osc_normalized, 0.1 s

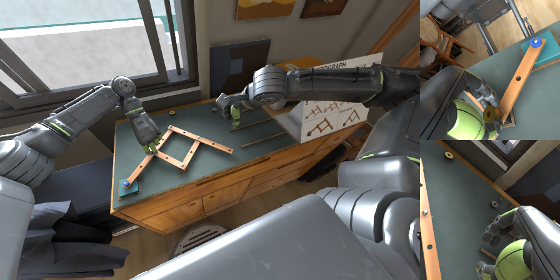R 417 -239 135, 0 0 -100, 100 -1 0, 30, tips 15 24 124, 24 69 126, 6 69 125, -10 41 66, -21 39 59. L 461 69 58, 0 -1 -100, 97 26 0, 17, tips 15 -29 124, 24 -58 124, 6 -64 125, -10 -42 56, -22 -41 51. Base. Head -21 51. Camera 93 -29 495, 58 -23 -78, -36 -93 0

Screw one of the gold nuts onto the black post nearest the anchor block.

[0.000, 0.000, 0.000, 0.000, 0.000, 0.000, 0.38, 0.000, 0.000, 0.000, 0.000, 0.000, 0.000, 0.000, 0.000, 0.000, 0.000, 0.000, 0.000, 0.000, 0.000, 0.000, 0.000, 0.000, 0.000, 0.000, 0.000, 0.000, 0.95, -0.003, 0.025, 0.012, 0.000, -0.018, 0.008, 0.003, -0.005, 0.006, 0.000, 0.000, 0.000, 0.000, 0.000, 0.000, 0.000, 0.000, 0.000, 0.000, 0.000]
